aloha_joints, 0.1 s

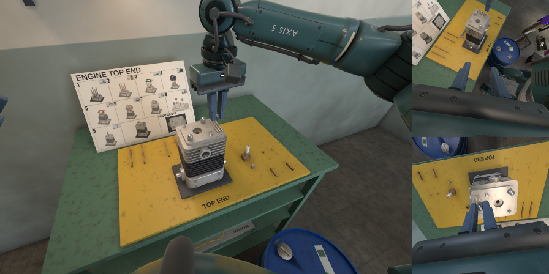R joints 103 25 -85 89 -78 101 -134, 472 -81 269, 0 -1 -100, -33 94 -1, 12. L joints 124 82 -75 129 -50 80 -1, 306 208 407, 33 -58 -74, -87 -49 -1, 40. Torso joints 378. Base. Head -7 41. Camera 113 -10 513, 75 -9 -66, -12 -99 0
[2.170, 1.433, -1.311, 2.256, -0.880, 1.403, -0.014, 0.36, 1.798, 0.429, -1.487, 1.548, -1.367, 1.757, -2.332, 0.11, 0.378, 0.000, 0.000, 0.000, -0.124, 0.720]

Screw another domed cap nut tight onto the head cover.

[2.170, 1.433, -1.311, 2.256, -0.880, 1.403, -0.014, 0.36, 1.760, 0.419, -1.485, 1.581, -1.396, 1.736, -2.511, 0.06, 0.378, 0.000, 0.000, 0.000, -0.124, 0.720]
